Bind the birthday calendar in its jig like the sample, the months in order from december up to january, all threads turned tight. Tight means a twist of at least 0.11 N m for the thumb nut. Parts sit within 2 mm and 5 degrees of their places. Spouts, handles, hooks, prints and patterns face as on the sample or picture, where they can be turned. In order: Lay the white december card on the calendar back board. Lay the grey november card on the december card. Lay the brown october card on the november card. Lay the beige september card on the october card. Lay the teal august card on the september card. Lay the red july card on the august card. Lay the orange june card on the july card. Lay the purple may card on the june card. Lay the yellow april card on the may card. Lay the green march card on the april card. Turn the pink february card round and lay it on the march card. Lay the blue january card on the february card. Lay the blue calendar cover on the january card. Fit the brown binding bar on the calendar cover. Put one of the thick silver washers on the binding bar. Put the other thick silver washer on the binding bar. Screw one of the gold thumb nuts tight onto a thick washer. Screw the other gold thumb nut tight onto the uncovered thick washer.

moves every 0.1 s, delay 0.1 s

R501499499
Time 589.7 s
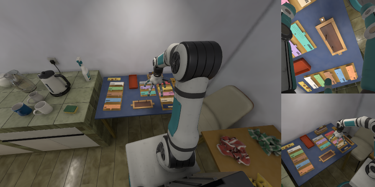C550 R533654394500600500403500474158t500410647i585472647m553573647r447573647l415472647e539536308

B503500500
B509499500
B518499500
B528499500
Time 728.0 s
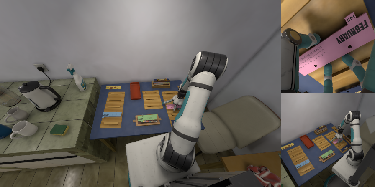C550 R586703380500600500510500400055t500465646i612463629m521529646r479529646l389464630e566554329

Rt500504500m498497500r502497500
Rt500499500m501500500r502497501
Rt500502499m499499499r500499500
R500499499t500506498i497501503m498496499r501498499l501501501
Ri494502505l504501504
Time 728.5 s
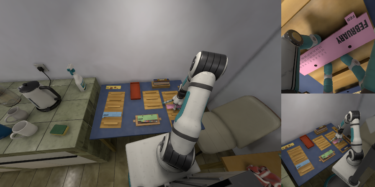C550 R586702380500600500510500400051t500466647i612463629m519527646r480527647l388464630e565554329

Ri494502505l505502505
Ri494502505r502497499l505502504
Ri494502505
Ri494502505l502500501
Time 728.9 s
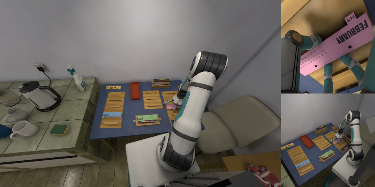C550 R586702380500600500510500400050t500468646i606465635m519527647r481528646l394466636e565554329

hold
R500496499i499500500r501496499l498499498
R500490499i502500499
R500481499500497500500
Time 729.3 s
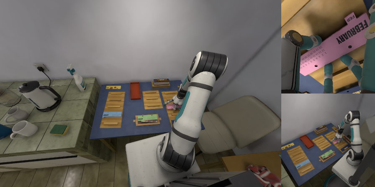C550 R586701380500600500510500400050t500468646i600467640m519527647r481527646l401468640e565553328

R500474499500492500500
R498471499500485500500
R496471498500477500500
R492474496500472500500
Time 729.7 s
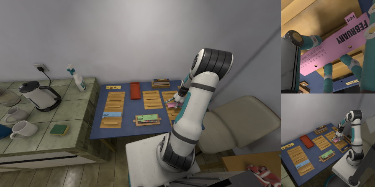C550 R586692380500600500522500402050t500468646i602467639m519527647r481527646l401468641e563548323

R488477493500470500500
R483481491500470500500
R479486489500470500500
R477492489500471500500
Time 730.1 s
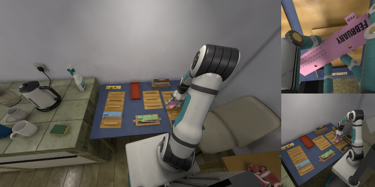C550 R580682377500600501566500425050t500468646i602467639m519527647r481527646l401468641e557540314

R476496488500471500500
R476498488500470500500
R476499488500470500500
R475499488500471500500
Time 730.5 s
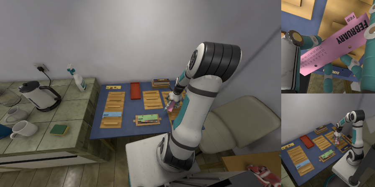C550 R569680372501600501592500461050t500468646i602467639m519527647r481527646l401468641e552537310

R475499488500471500500
R476500488500470500500
R476500488500470500500m499495499r501496499
R476499487499471500500
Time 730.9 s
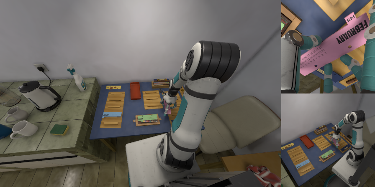C550 R560680368501600501600499500050t500468646i602467639m519527647r481527646l401468641e549536308

R476499488500471500500
R476499488500471501500
R476500488500471501500
R476499488500470500500
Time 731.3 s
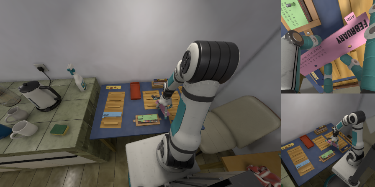C550 R549680363501600501590499543050t500467647i602467639m519526647r481527646l401468641e544534304

R476500488500470500500
R476499488500471500500
R476499488500471500500
R476500488499471500500
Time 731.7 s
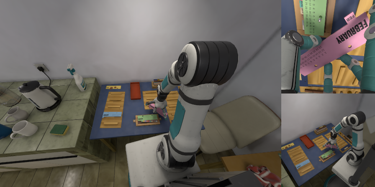C550 R537680357501600502558498582050t500467647i602467639m519526647r481527646l401468641e540532300

R476500488499470500500
R476500489500470501500
R476501488500471501500
R477503488500475500500
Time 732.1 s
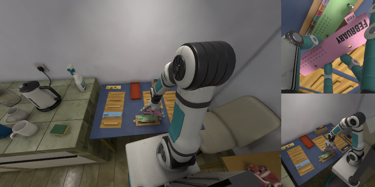C550 R528680353500600501522499598050t500467647i602467639m519526647r481527646l401468641e537532298

R479506490500481500500
R484509492500488501500
R492510495500495501500
R499508498
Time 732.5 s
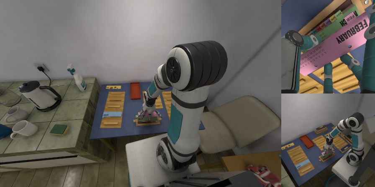C550 R518684348500600501491499600050t500467647i602467639m519526647r481527646l401468641e533533300

R501505499
R501502500t500504499m498496498r500496499
R501500500500500500500
hold
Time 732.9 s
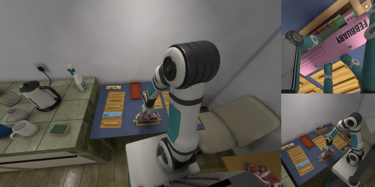C550 R518686348500600501491499600050t500467647i602467639m519526647r481527646l401468641e532533301

hold
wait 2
R502500500
hold
Rt500506498m500497499
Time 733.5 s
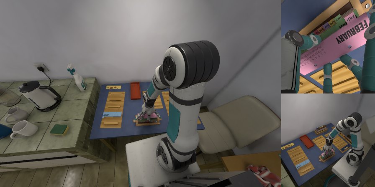C550 R518686348500600501491499600049t500467647i602467639m519526646r480526646l401468641e532533302

hold
hold
R501500500498499500500
R501501500497499500500
R500502501
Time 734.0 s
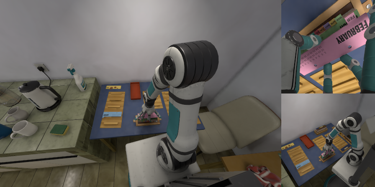C550 R518686348500600499490501599050t500467647i602467639m519526646r480526646l401468641e532534303

R500503500499500500500
R501503499
R501503499
hold
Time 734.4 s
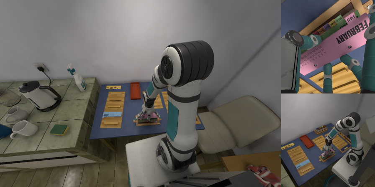C550 R518688348500600498490502599050t500467647i602467639m519526646r480526646l401468641e532535305

hold
hold
R502504500
R502509500
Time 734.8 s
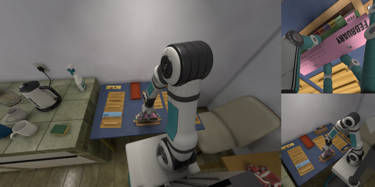C550 R518688348500600498490502599050t500467647i602467639m519526646r480526646l401468641e532535305

R501513500501499500500
R501513499
R501509499
R501505499
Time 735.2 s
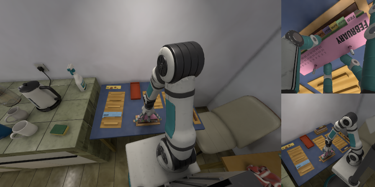C550 R518694348501600498489502599050t500467647i602467639m519526646r480526646l401468641e530537310

R501502500
Rm500496499r502497498
hold
hold
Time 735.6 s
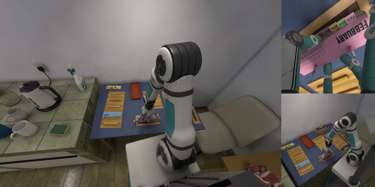C550 R518695349500600499489501599049t500467647i602467639m519526646r481526646l401468641e530538312

Rt500503499i501500499m500498500r500499500l498499498
Rt500501500i501500500m499500500r500500501l499500500
Rt500499500m500501500r499500501
Rr499500500
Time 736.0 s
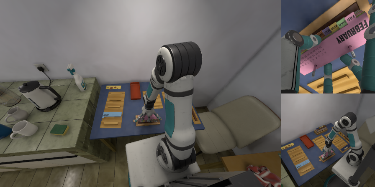C550 R518695349500600499489501599051t500466647i601468639m519527646r480527646l402468641e530538312

Rt500499500i501500500m501501500r499501500
Rt500499500i499500501m502501500l501500501
Rt500495500i500499500m503504500r497504500l501500500
Rt500495500i505498496m503504500r497504500l493498495
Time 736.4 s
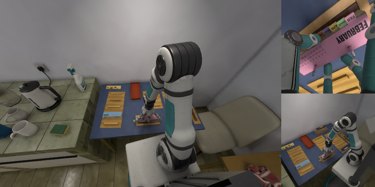C550 R518695349500600499489501599054t500465647i602467639m520528646r479528646l401468641e530538312

Rt500496499i508497493l493498495
Ri508497493m502502500r499502500l488496490
Ri507498494m501501500
Ri507498494l493498494
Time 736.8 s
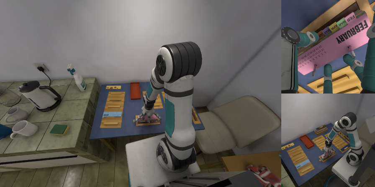C550 R518695349500600499489501599064t500460646i608465633m523532647r476532646l395466636e530538312

Ri504499496
Ri502499498l493498494
Ri502499498l496499496
hold
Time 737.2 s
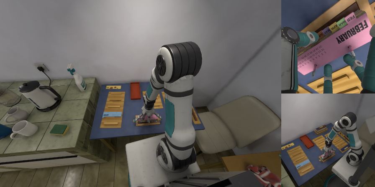C550 R518695349500600499489501599064t500460646i611464631m523532647r476532647l389464631e530538312

R501499499
hold
R501494499
R501485499
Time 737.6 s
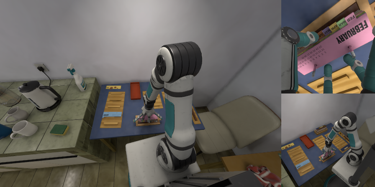C550 R518694348500600499489502599064t500460646i613463629m523532647r476532647l388464629e530538311

R501478499
R500473499
R492476501
R480483502
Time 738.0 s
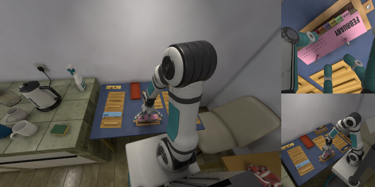C550 R516684349500600499489501599064t500460646i613463629m523532647r476532646l387464629e532533301

R467491504500501499500
R456497506500502500500
R450500507
R448500507500501501500
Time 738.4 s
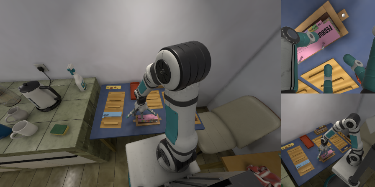C550 R499682351501600499491501600064t500460646i613463629m523532647r476532647l387464629e525534302

R448499507500502501500
R448499507
R449499507501501501500
R449499506501501501500
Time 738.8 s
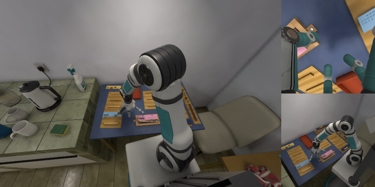C550 R478682353501600499493501600064t500460646i613463629m523532647r476532647l387464629e517538304

R448500506500502501500
R448501507500502501500
R450504507
R452509506501501501500
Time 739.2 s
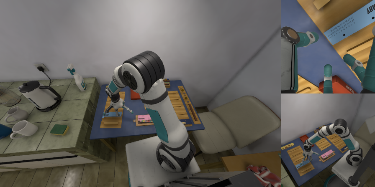C550 R455682356501600500495500600064t500460646i613463629m523532647r476532647l387464629e506544308

R460516505
R473521503500501501500
R486521502500501501500
R495515500
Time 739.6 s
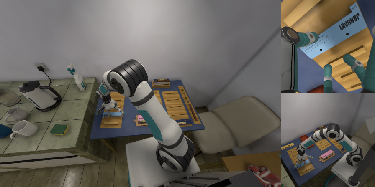C550 R439691358501600500497500600064t500460646i613463629m523532647r476532646l387464629e493555312

R499508499
hold
hold
R502499500
hold
